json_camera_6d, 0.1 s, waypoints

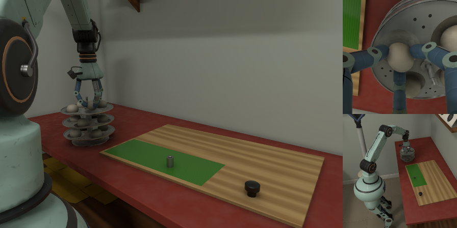R -292 -40 927, 2 97 26, -64 -19 74, 31, tips 0 -24 146, 21 11 146, -20 11 145. Base. Camera 362, -1 -97 -26
{"arm": {"position": [-0.292, -0.040, 0.927], "rotation": [-0.767, 0.177, -0.617, -0.641, -0.187, 0.744], "gripper": 0.031, "thumb": [0.000, -0.024, 0.146], "index": [0.021, 0.011, 0.146], "middle": [-0.020, 0.011, 0.145]}, "base": [0.000, 0.000, 0.000]}

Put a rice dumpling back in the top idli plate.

{"arm": {"position": [-0.292, -0.027, 0.930], "rotation": [-0.768, 0.177, -0.616, -0.641, -0.187, 0.745], "gripper": 0.016, "thumb": [0.000, -0.022, 0.145], "index": [0.019, 0.010, 0.145], "middle": [-0.018, 0.010, 0.144]}, "base": [0.000, -0.001, 0.000]}
